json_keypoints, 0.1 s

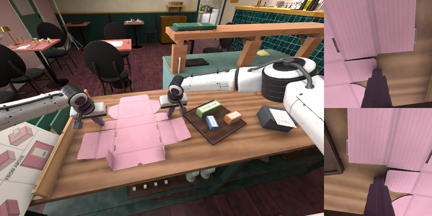R 635 -166 16, 34 0 -94, 0 100 0, 0. L 633 207 25, 34 0 -94, 0 100 0, 0. Base. Head -12 42. Camera 152 -17 515, 73 -16 -67, -21 -98 0
{"right": {"points": [594.3, -166.6, 128.5, 635.5, -176.0, 15.8, 635.4, -156.0, 15.9]}, "left": {"points": [591.6, 206.4, 137.6, 632.5, 216.6, 24.8, 632.5, 196.6, 24.8]}, "base": [0.0, 0.0, 0.000], "head": [-0.211, 0.734]}

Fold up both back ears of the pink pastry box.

{"right": {"points": [594.6, -160.5, 130.5, 635.8, -170.2, 17.8, 635.7, -149.7, 17.9]}, "left": {"points": [591.9, 203.1, 126.6, 632.8, 213.7, 13.8, 632.9, 193.2, 13.8]}, "base": [-0.1, 0.0, 0.000]}
